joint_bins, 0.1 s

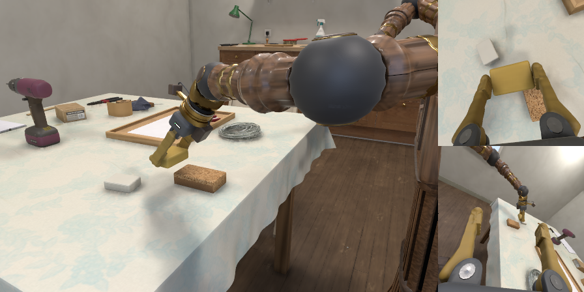R joints 134 60 27 143 76 -27 -13, 329 -70 245, 22 97 -7, 93 -19 33, 100. L joints 85 54 87 95 59 55 48, 617 304 86, 61 -4 -79, -6 -100 0, 75. Torso joints 297. Camera 189 835 344, 47 -82 -34, -87 -49 -2

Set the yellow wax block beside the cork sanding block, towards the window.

128 128 128 128 128 128 128 255 123 139 132 133 128 126 124 161 128
